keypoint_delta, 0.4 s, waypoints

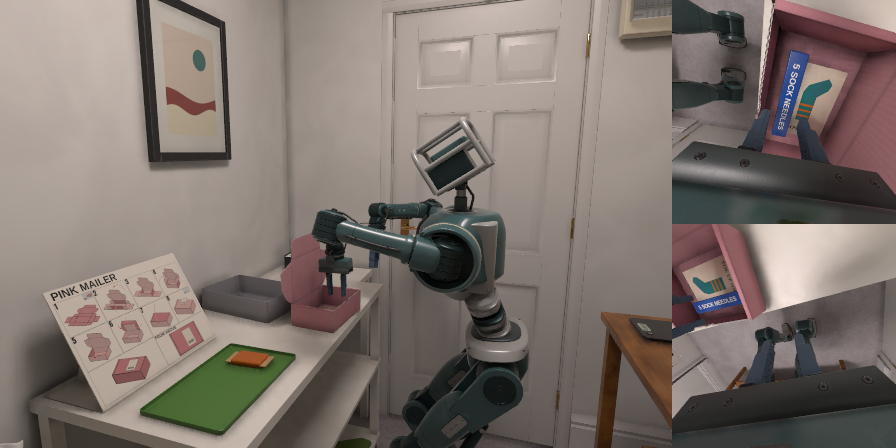R 141 422 1575, -10 97 -24, 40 26 88, 30. L 1 478 1420, 4 100 -2, -91 5 41, 38. Base. Camera 574, 0 17 99, 100 1 0

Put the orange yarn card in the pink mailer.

R500500500 L500491500500501499500500499 B500500500
